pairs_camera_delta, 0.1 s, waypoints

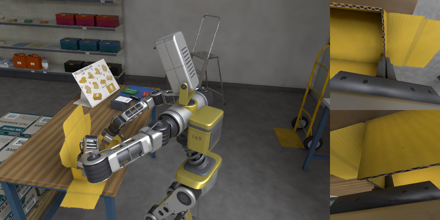R -376 212 1460, -58 69 43, -8 47 -88, 2. L -396 315 1221, -28 81 51, -22 46 -86, 2. Base. Camera 1723, 3 -88 -48

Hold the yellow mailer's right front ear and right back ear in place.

R: position x=+0 y=+9 z=+5 rotation rx=+0.0 ry=-0.3 rz=+0.5 grip=-2 | L: position x=-2 y=-2 z=-1 rotation rx=+0.0 ry=-0.2 rz=+0.0 grip=+32 | base forward=+0 left=+0 turn_left=+0.0
